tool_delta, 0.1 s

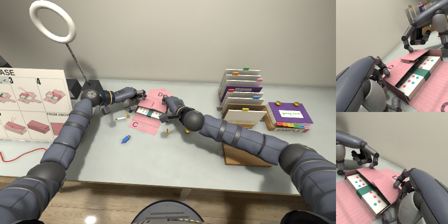R -19 580 433, -42 88 24, -14 -32 94, 36, tips 15 12 112, 15 82 114, 6 44 74, -10 40 66, -21 39 60. L -135 592 480, 49 87 9, -69 45 -57, 32, tips 16 -14 109, 16 -80 109, 6 -43 74, -10 -40 66, -21 -39 59. Base. Camera 1410, 0 81 59, 100 0 0

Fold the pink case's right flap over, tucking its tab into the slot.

R500500501504500500499t500500500i499500500m500500500r500500500l501500500 L500500500500500500501t500500499i500500500m500500500r500500500l500500500 B500500500
